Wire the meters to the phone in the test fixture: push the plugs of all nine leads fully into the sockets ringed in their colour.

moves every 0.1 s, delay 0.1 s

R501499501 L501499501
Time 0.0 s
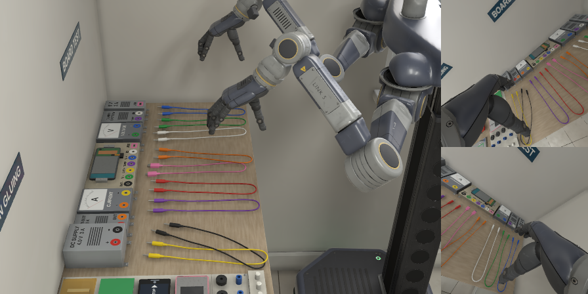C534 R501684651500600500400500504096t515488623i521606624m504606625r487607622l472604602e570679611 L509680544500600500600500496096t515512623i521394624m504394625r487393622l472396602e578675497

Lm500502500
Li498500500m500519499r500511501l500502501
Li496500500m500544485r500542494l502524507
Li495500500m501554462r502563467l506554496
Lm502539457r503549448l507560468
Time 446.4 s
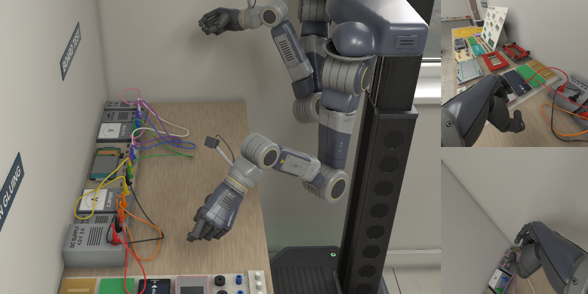C534 R484668666412542479477500597010t518529607i518565608m507543574r490540566l479539559e568715626 L482722501444582514523499597026t517482607i516425608m506457575r490460566l479461560e568729555

done
